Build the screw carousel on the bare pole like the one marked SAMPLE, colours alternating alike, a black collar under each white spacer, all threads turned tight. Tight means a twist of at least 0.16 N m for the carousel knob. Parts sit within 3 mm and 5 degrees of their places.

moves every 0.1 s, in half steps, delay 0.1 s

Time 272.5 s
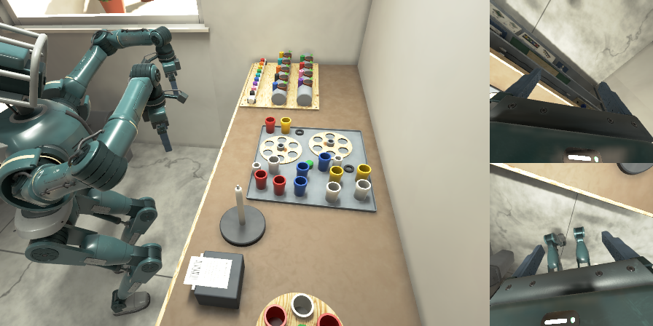C544 R432638425501600500531500405110e422597352 L419644519501600500469500595110e351601547

hold
R500496500 L500494500
R500482500e500482500 L500482500e500482500
R500466500e500464500 L500466500e500464500
R500452500e500454500 L500454500e500454500
R500446500e500454502 L500446500e500454498
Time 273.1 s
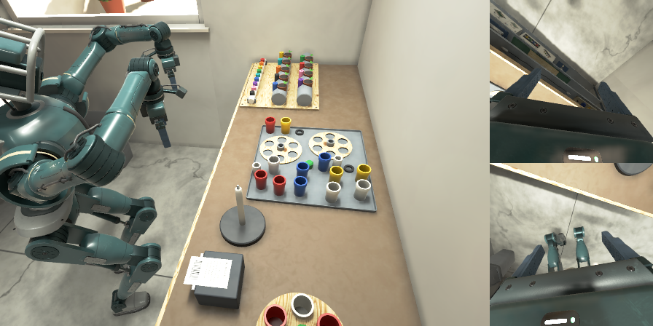C544 R432632425501600500531500405110e422591352 L419638519501600500469500595110e351595547

R500448500e500454502 L500448500e500454498
R500456500e500456500 L500454500e500456500
R500458500e500456500 L500458500e500458500
R500460500e500458500 L500460500e500458500
R500464500e500460498 L500464500e500460502
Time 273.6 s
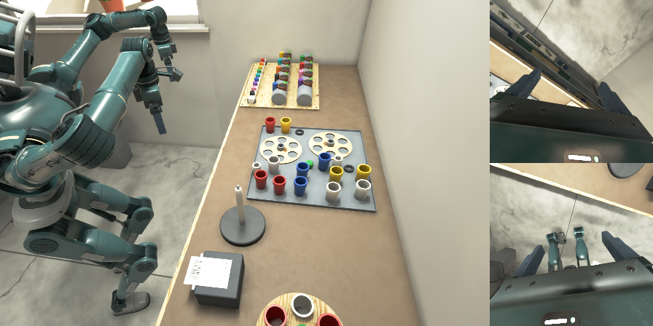C544 R432619425501600500531500405110e421579352 L420625519501600500469500595110e351583547

R500474500e502466498 L500474500e500464502
Re502482498
hold
hold
hold
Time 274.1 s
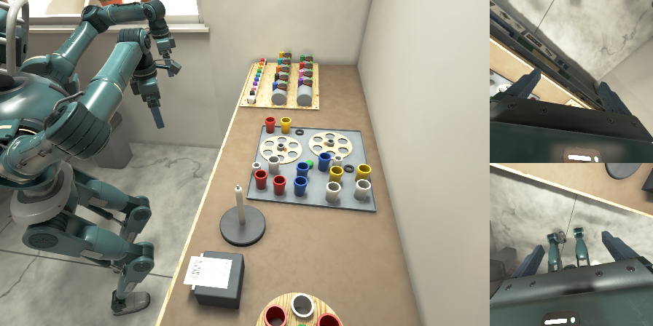C544 R432616425501600500531500405110e422574352 L420622519500600500469500595110e351579547

hold
hold
B501501496
B503503489
B505505481
B508506473
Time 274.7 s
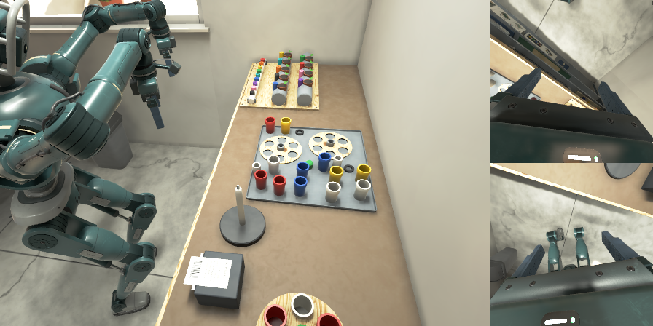C544 R432616423501600500529500404110e420574350 L422622518501600500471500596110e355579548

B510508466
B512509458
B513511452
B515512445
B516513441
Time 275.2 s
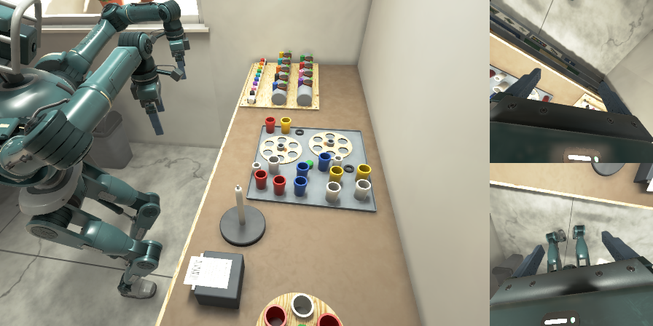C544 R435616414501600500514500401110e412574343 L439622509501600500486500599110e379579548

B518515435
B520516431
B521517425
B522517423
B523518418
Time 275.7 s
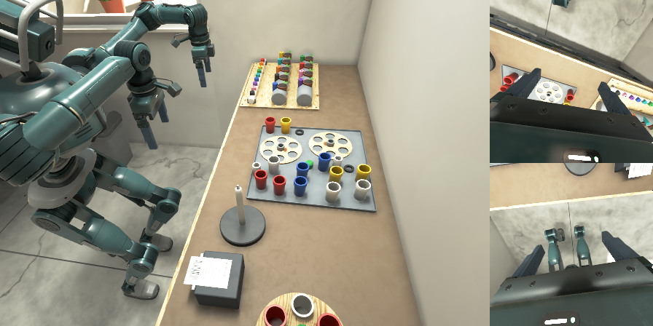C544 R437616398501600500489500401110e396574334 L465622489500600500511500599110e418579541

B524518418
B524518415
B525518414
B525519414
B525519414
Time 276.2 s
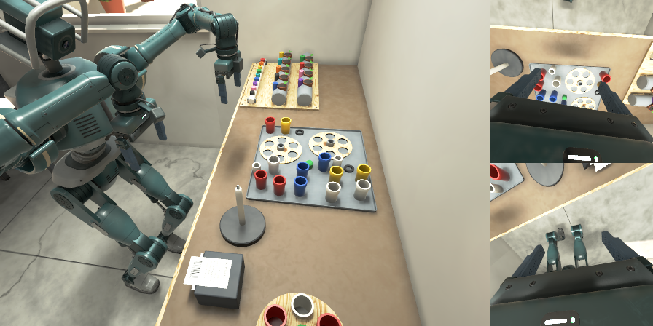C544 R434616377501600500459500409110e376574329 L488622455500600500541500591110e460579520

B524519415
B523518418
B523517420
B522517423
B521516427
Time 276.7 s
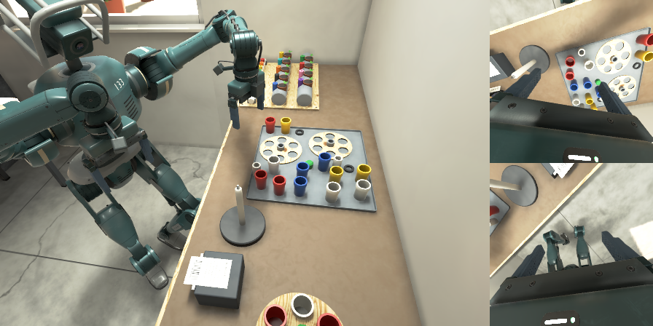C544 R425616359501600500433500425110e355574331 L500622417500600500567500575110e492579488

B519515432
B518514437
B516513443
B514512448
B512510455
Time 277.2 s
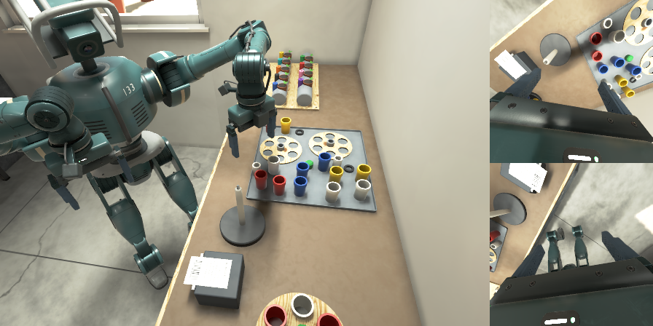C544 R414616348501600499418500443110e340574337 L501622386500600500582500557110e509579458

B510508462
B509507469
B507506477
B504504485
B502502492
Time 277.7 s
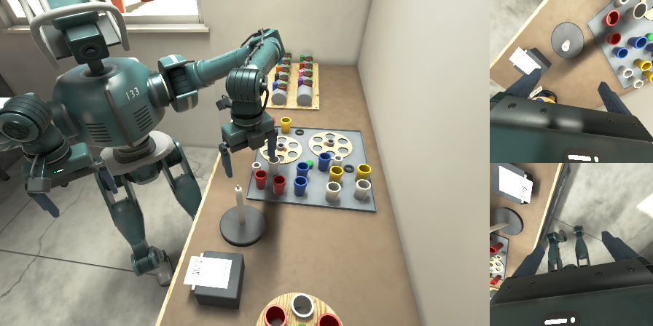C544 R408616343501600499412500453110e334574340 L499622371500600500589500547110e515579443

hold
hold
L502502502500498500460
L509508520496488497460
L519516542493474495460
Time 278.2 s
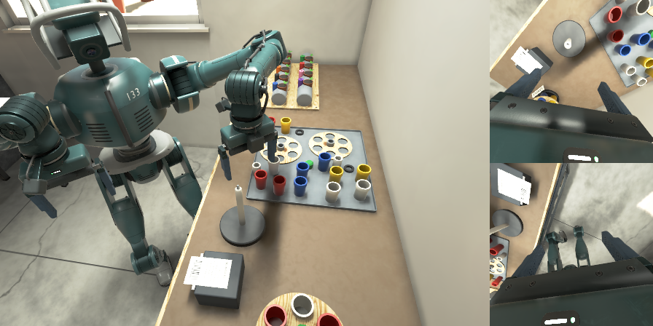C544 R407616343501600499411500454110e334574340 L499622370500600499588500547101e516579444

L534526564491460492460
L540532578489452492460
L543532586487448490467
L544532588490446488500
L544534588492446487500
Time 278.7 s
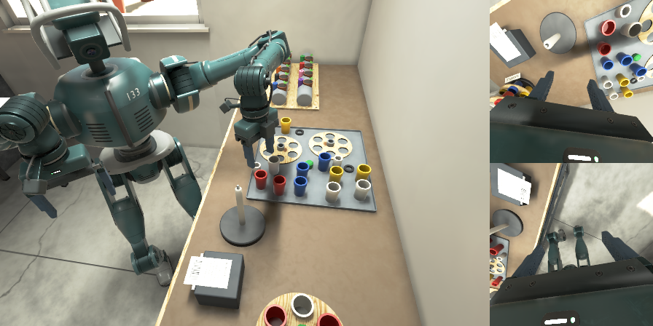C544 R407616343501600499411500454110e334574340 L508630389510599491563500578056e521589468

L544534588492446485500
L544534590494446485500
L544534590496446485500
L546534593499446484500
L544532590501448484500
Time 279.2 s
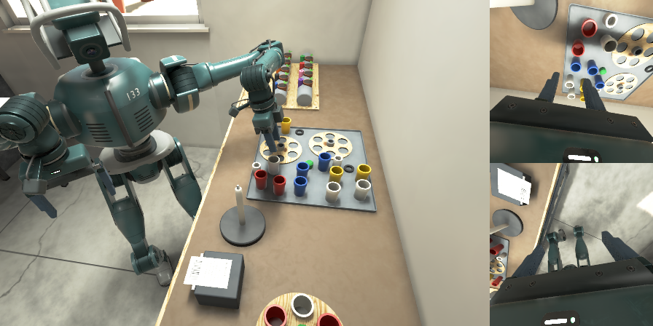C544 R407616343501600499411500454110e334574340 L520639413527596494518501598046e518605490

L543532594501446484500
L543532594503446484500e469558554
L543532594505446483500e467548551
L541532594505446483500e463528551
L541534596507446485500e463508553
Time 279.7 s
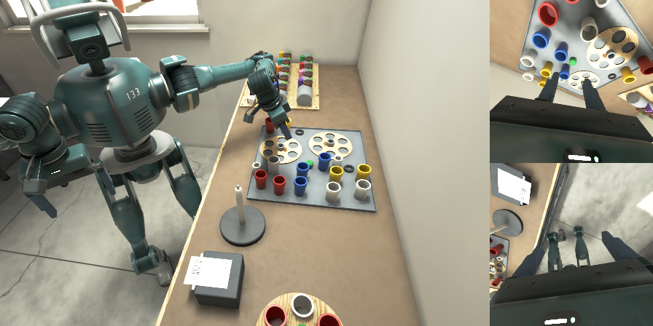C544 R407616343501600499411500454110e334574340 L531648438540591513468500595046e510618505

L541532596509448485500e466490545
L539532596510448486500e469482541
L537530595510446487500e474472532
L537532597512446488500e482462521
L537532595514446490500e490462514
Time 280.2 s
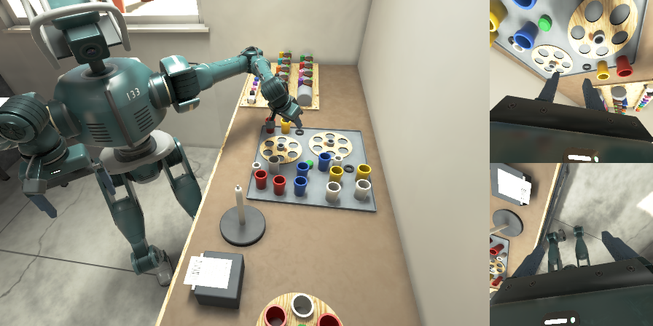C544 R407616343501600499411500454110e334574340 L542656464537584540427500568046e502613515

Re500498500 L535532595514446490500e495458507
L533532595515448492500e500458498
L531534592515450494500
L528536586515452496500
L522536566511462496500
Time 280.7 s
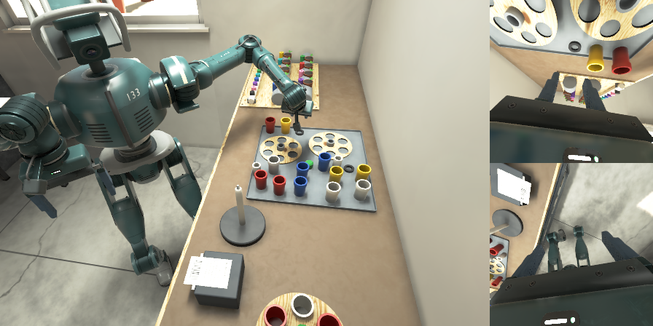C544 R407616343501600499411500454110e334574340 L551665489517575564403500526046e502606515

L513534543509476497500
L507526519504488499500
L501516506
L500510500
hold
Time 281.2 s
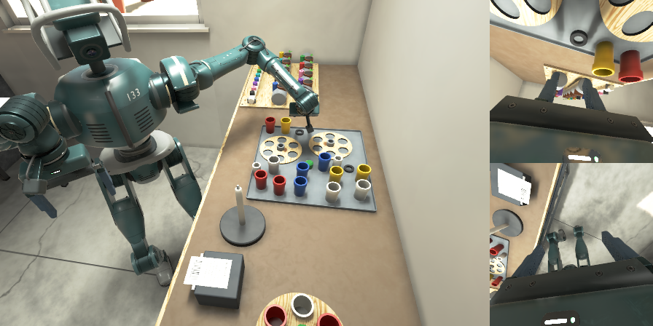C544 R407616343501600499411500454110e334574340 L553672497507571570400500510046e504606513

L500502498
hold
hold
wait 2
L501522504
L501546508
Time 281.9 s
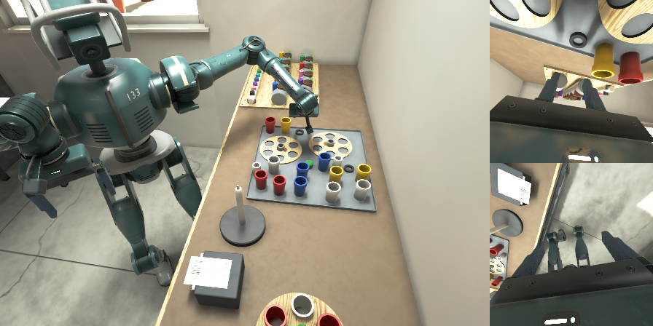C544 R407616343501600499411500454110e334574340 L553673497508571570401500510046e505606512

L501564506
L499568504
L500564500
L500554500
L500538500
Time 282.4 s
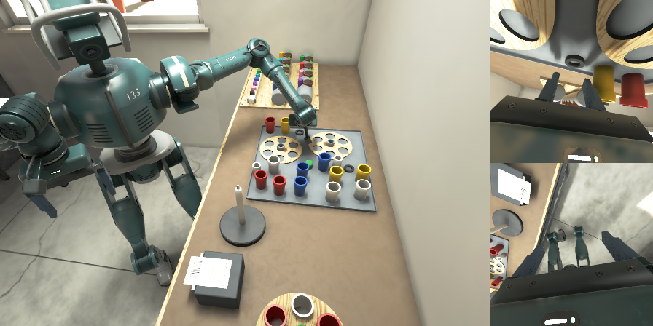C544 R407616343501600499411500454110e334574340 L553689498507571570401500510046e509608506

L498522500
L498510500
hold
hold
L502500500500500500480
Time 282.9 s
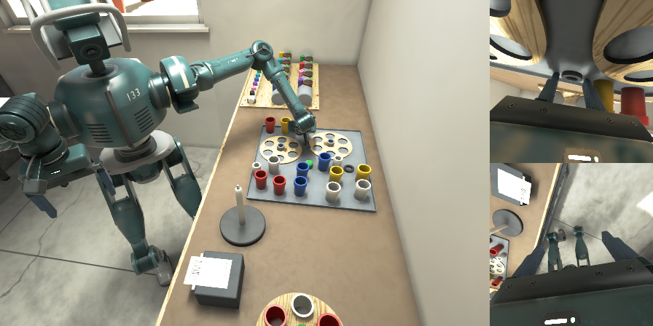C544 R407616343501600499411500454110e334574340 L553694499507571570401500510046e510608505

hold
hold
hold
hold
hold
L508478489500504500500
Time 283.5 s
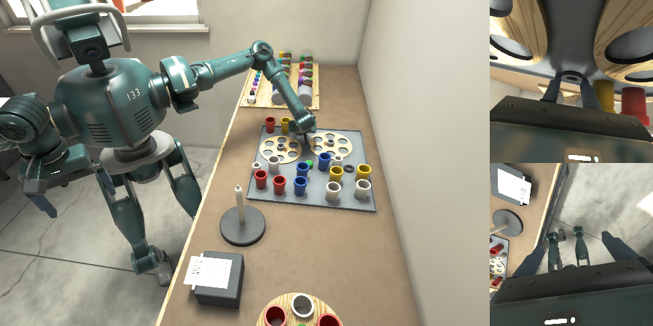C544 R407616343501600499411500454110e334574340 L553694498507571570401500510036e510608505

L520458475500510500500
L532452453500524500500
L538456431500538500500
L530462418500548500500
L516468415500554500500
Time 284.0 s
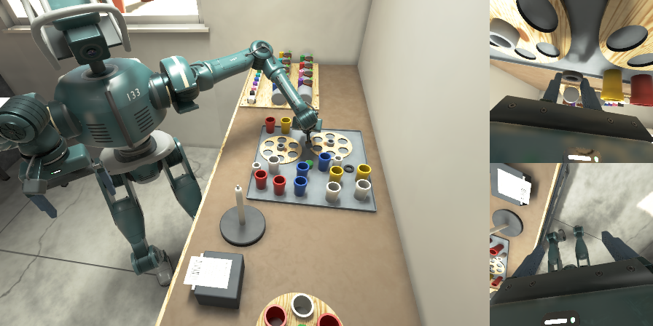C544 R407616343501600499411500454110e334574340 L561682484525571566407500536036e511608504

L503470419500558500500
L495470422500560500500
L486472427500558500500e491500517
L481474428500558500500e490504514
L477472427500558500500
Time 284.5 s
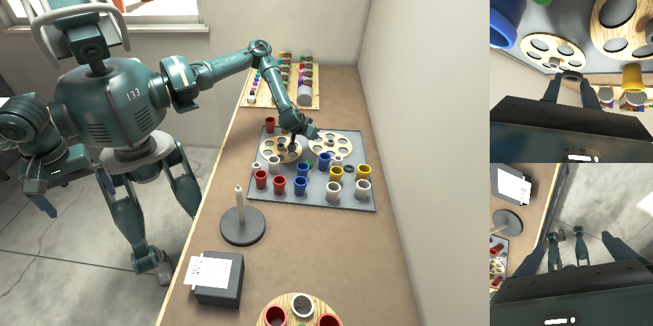C544 R407616343501600499411500454110e334574340 L559674464556571543439500579036e509608507

L473474429500558502500
L471472428500560502500
L469472430500558500500
L465472429500558500500
L463472431498558500500
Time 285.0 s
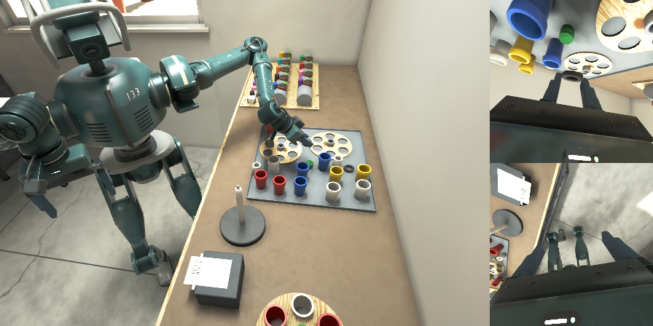C544 R407616343501600499411500454110e334574340 L551667445570571509488499599036e505606511

L461472431498558500500
L456472432500558500500
L454472432500560502500
L454472434500560502500e483500517
L452472435500558500500
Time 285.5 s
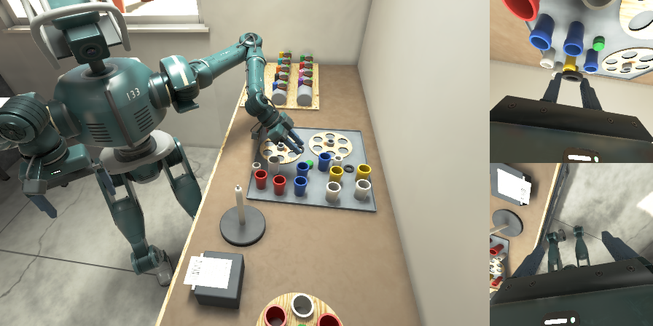C544 R407616343501600499411500454110e334574340 L539659427564571471541500591036e501604516

L450472435498558500500
L446472436500560502500
L445472438500560500500
L445472438500560500500
L443472438500560500500
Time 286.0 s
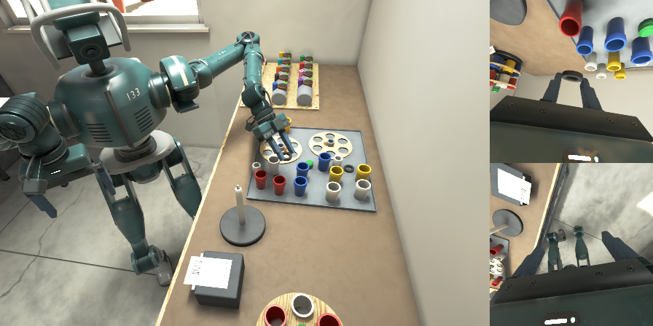C544 R407616343501600499411500454110e334574340 L525652410540571442582500557036e501603516

L443472440500558500500
L440472444500558500500e524512476
L440472446500560502500
L440472446498560500500
L440472448498560500500
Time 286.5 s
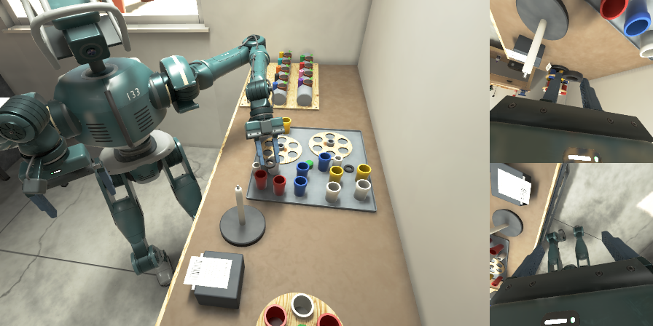C544 R407616343501600499411500454110e334574340 L510644394504571430600500506036e508605508

L437472449500560500500
L437474451500558500500
L442480456500554500500
L455494466500542500500
L471508477500528500500
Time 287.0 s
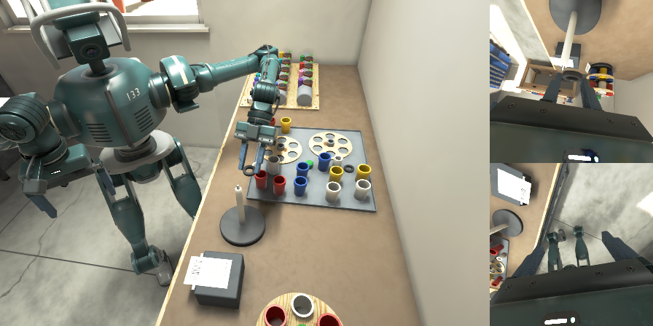C544 R407616343501600499411500454110e334574340 L495639382471571436591500458036e518609492

L486514490500514500500
L494514497
L500510500
L500506500
L502502500500500500500
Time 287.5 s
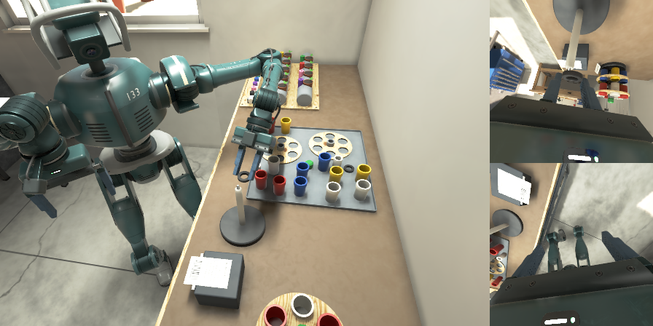C544 R407616343501600499411500454110e334574340 L493641381467571438588500453036e519610489

hold
hold
hold
L483502483
L469506468
L472518473
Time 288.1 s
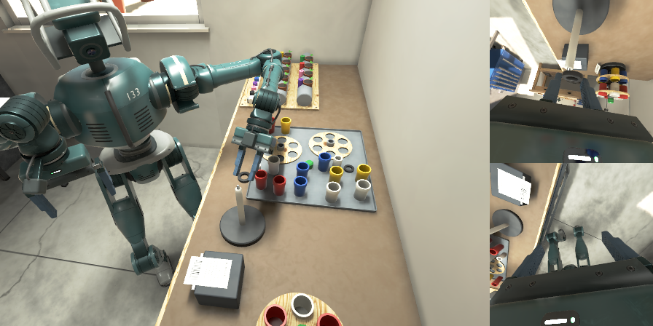C544 R407616343501600499411500454110e334574340 L491642378467571438588500453036e520611485

L486526488
L494526497
L498522500
L500514500
hold
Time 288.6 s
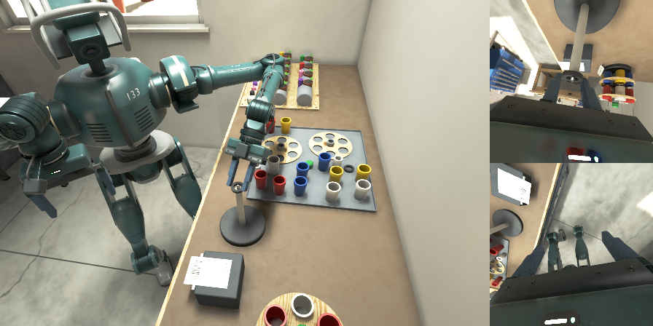C544 R407616343501600499411500454110e334574340 L488647376467571438588500453036e521612483

hold
hold
L500536500
L500572500
L500590500
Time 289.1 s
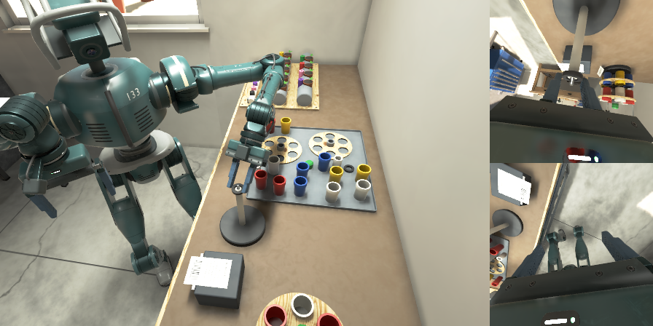C544 R407616343501600499411500454110e334574340 L488653376467571438588500453036e521613484

L500592500
L500596500
L500594500e503518482
L500588502e503516480
L500582502
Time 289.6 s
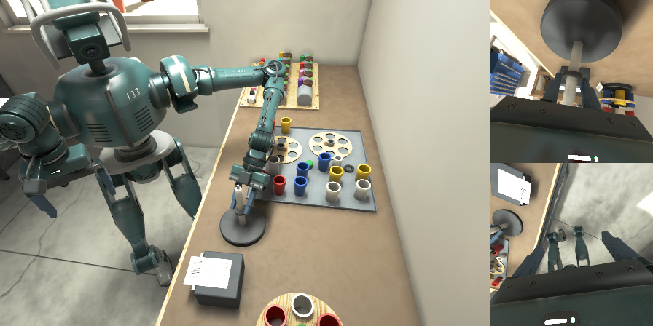C544 R407616343501600499411500454110e334574340 L488678376467571438588500453036e521618480

L498562500
L498536500
L498514502
L498508500
hold
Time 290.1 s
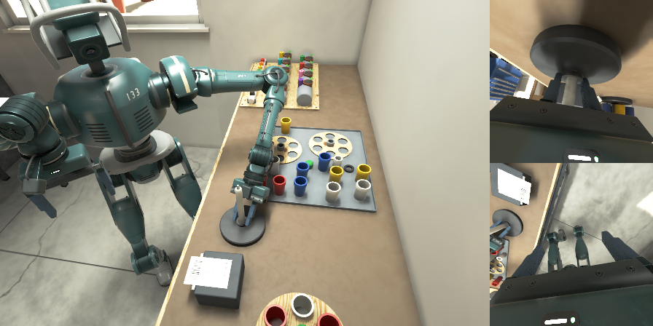C544 R407616343501600499411500454110e334574340 L488688376468573440588500453036e521621477

L498504500
L500500500500500500500
hold
hold
hold
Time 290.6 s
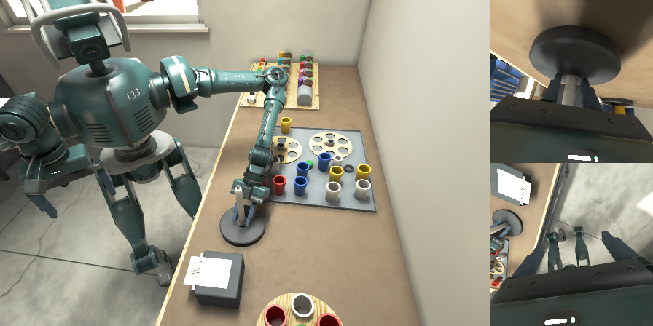C544 R407616343501600499411500454110e334574340 L488689376468574441588500452036e522621476

L502498500500500500512
hold
hold
L500500500
L500498500498500502500
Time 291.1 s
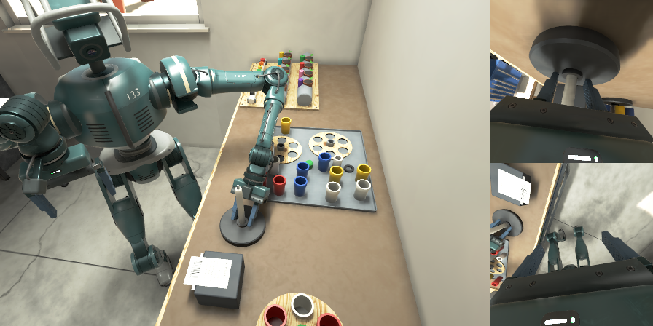C544 R407616343501600499411500454110e334574340 L488689376468574441588500452048e522621477

L498474500493500505500
L498444500493500505500
L498410500
L498386498
L500372498
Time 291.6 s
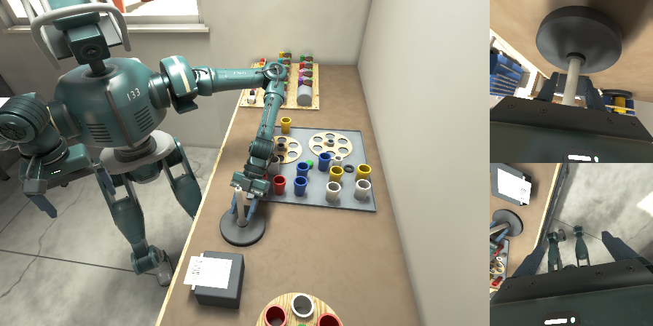C544 R407616343501600499411500454110e334574340 L488674376466571438588500453048e521616482

L502370500
L514388512505506497500
L534414526513512492500
L564458545523518485500
L587498565530526479500
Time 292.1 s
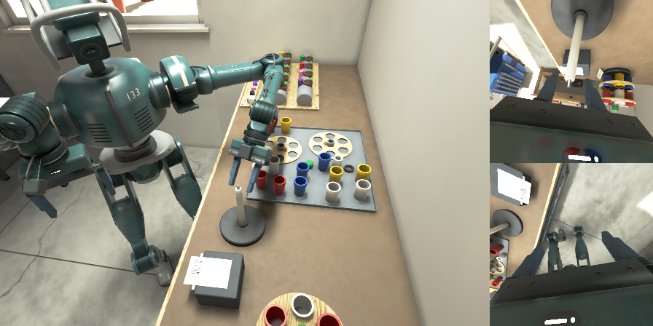C544 R407616343501600499411500454110e334574340 L493646380466576445585500448048e520611484

L603528578535530473500
L612540581537532470500
L614544582536532467500
L614544582534532467500
L618544582531534462500
